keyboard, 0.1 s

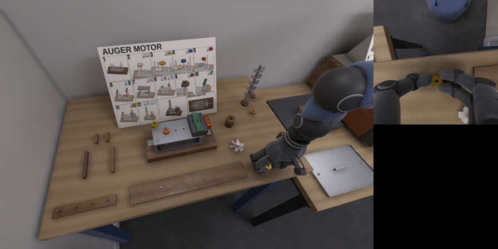R 312 583 255, 0 100 0, -100 0 -7, 14, tips 0 -20 158, 15 17 160, -15 16 160. Base. Camera 588, 3 80 60, 100 -4 0

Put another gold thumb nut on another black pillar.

> a8 r10 w1 x14
